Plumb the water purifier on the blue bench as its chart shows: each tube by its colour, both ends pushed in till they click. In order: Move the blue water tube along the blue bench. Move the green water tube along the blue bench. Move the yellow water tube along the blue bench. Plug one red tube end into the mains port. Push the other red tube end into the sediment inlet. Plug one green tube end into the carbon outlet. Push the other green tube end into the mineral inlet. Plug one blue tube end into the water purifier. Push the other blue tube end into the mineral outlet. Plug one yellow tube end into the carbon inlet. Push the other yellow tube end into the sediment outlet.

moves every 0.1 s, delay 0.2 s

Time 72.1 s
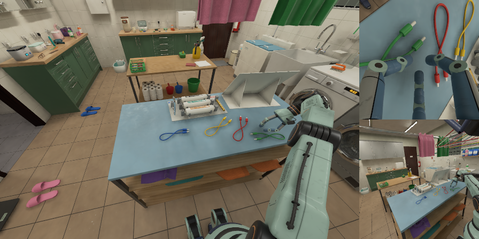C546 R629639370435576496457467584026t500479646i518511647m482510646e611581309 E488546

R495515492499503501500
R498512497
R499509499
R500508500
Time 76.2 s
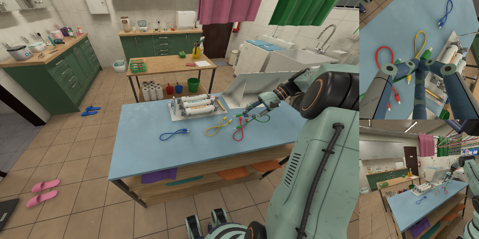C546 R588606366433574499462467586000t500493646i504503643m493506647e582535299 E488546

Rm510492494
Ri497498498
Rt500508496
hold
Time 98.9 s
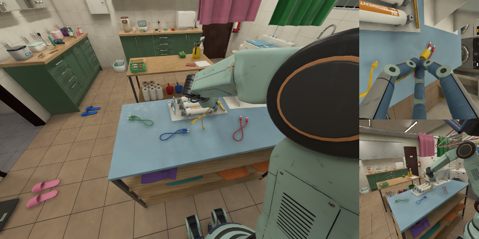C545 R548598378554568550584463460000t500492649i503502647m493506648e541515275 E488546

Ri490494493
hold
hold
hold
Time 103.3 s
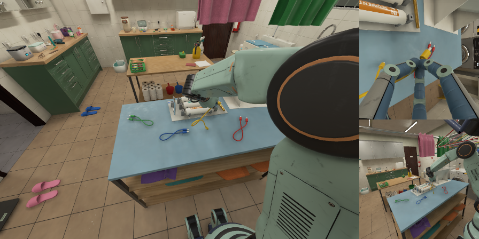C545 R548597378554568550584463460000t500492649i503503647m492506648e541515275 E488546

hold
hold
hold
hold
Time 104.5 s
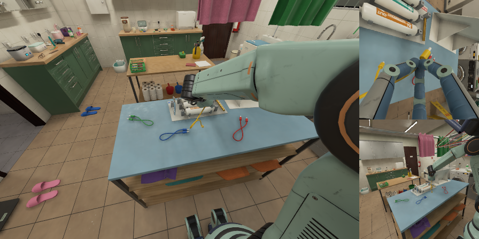C546 R535589374536565567591461488000t500492649i503503647m492506648e546510262 E488546

R477492488503481500500t500520488i480488485m523486484
R479494489502481500500
R480495490502481500500
R481496491502481500500
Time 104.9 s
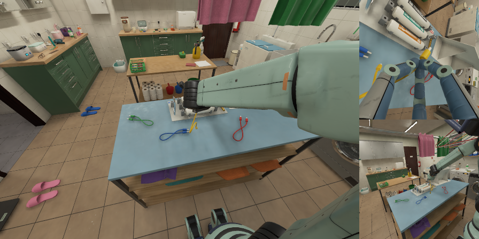C545 R524585369516561578591460513000t500492649i503503647m493505648e550508253 E488546

R481497490503481501500
R480496490502481501500
R479496490501481501500
R478497490501481501500
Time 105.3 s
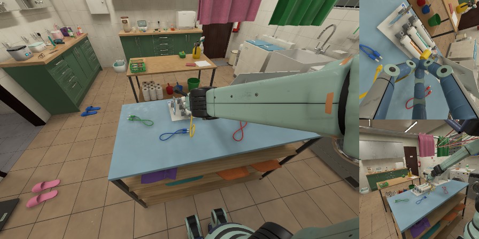C545 R514583365493558581584459536000t500492649i503503647m492505648e554507246 E488546

R478498490501481501500
R478498489501481501500
R477498490501481501500
R477498490501481501500
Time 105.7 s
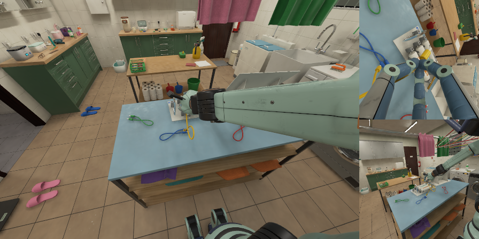C545 R504582360470556577570458557000t500492649i503503647m492505648e555507242 E488546

R477499490501481501500
R477499489502481502500
R476499490502480503500
R477499491501481502500
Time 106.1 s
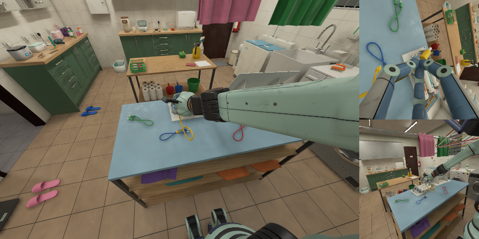C545 R493581355449553567552457574000t500493649i503503647m492505648e554507243 E488546

R478500491500481500500
R478500491499480500500
R479500491499480500500i480487485
R479501492499481500500
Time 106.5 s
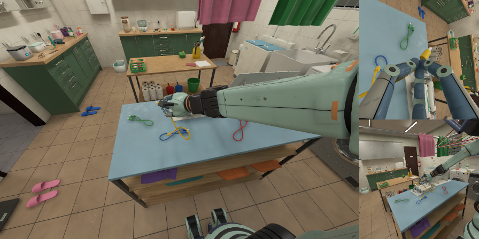C545 R483581351431553550529457586000t500493649i503503647m492505648e552507248 E488546

R479501492500481500500t500518490i483489487m520488486
R480500493500481500500t500517491i485490489m518489488
R481500493499481500500t500515492i487491491m516490490
R481501493499481500500t500517491i485490489m518489488
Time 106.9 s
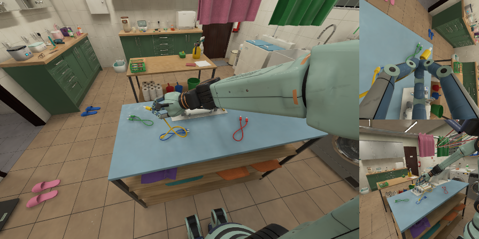C545 R473581346420553528503457590000t500492649i503503647m492505648e549508256 E488546

R482501493500482500500t500518490i483489487m520488486
R489501496500488500500t500517491i485490489m518489488
R496500499t500512494i490493494m513492493
hold
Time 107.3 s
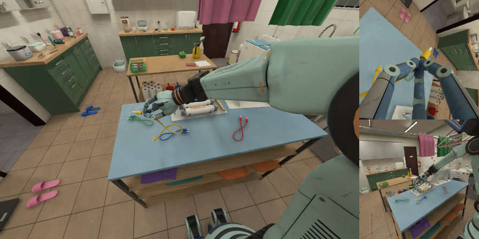C546 R466582343416554508481457588000t500492649i503503647m492505648e546511265 E488546

hold
hold
hold
hold
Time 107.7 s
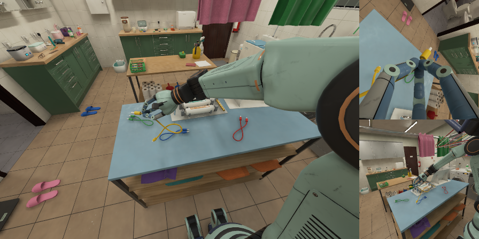C545 R466581343416554507480458588000t500492649i503503647m492505649e546511265 E488546

hold
R492500497500492500500
R484501494500484500500
R481503494500481498500
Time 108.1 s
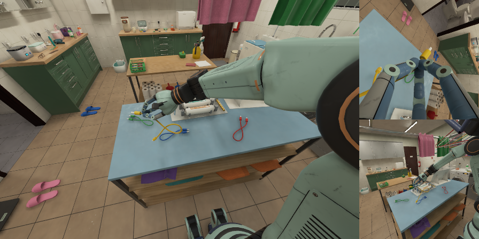C545 R465581343416554503476457587000t500492649i503503647m492505649e545511267 E488546

R481502494500481497500
R482502493500481498500
R482502493500481499500
R481503494500481499500
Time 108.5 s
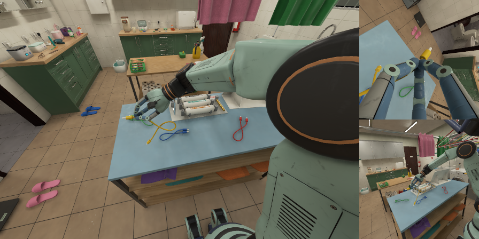C545 R457582339420557480451459577000t500492649i503503647m492505649e539516277 E488546

R481504494501481498500
R481504493501481498500
R482504493502481498500
R482504493502482497500
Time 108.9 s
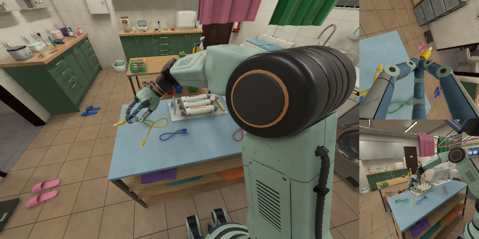C545 R449584335431560459430460559000t500492649i503503647m492505649e531523287 E488546

R482505493502482497500
R482507494503482498500
R483510494503482498500
R480521490502486498500
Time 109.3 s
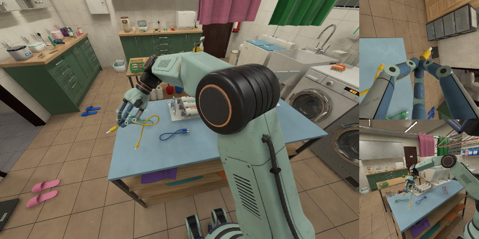C545 R442586332447565445415461536000t500492649i503503647m492504649e521532295 E488546

R476533488501490499500
R478541490500494500500
R483544494499496501500
R491542501t500513493i490493492m514492491
